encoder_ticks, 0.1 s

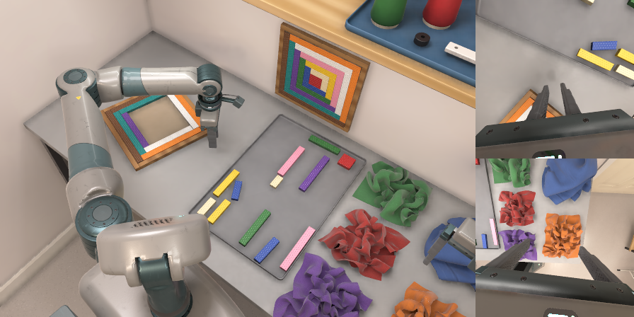R joints 109 58 -86 112 -73 104 -124, 520 -334 281, 0 0 -100, 0 -100 0, 128. L joints 85 68 -90 109 86 -87 -10, 536 431 67, 0 0 -100, -78 -63 0, 31. Torso joints 630. Camera -31 -240 1172, 42 41 -81, 70 -72 -1
3286,2708,1067,3320,1216,3235,640,128,3014,2826,1029,3293,3032,1062,1935,31,630

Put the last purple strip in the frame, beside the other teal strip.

3286,2709,1067,3321,1216,3235,640,128,3014,2715,1036,3263,3028,1056,2175,31,630
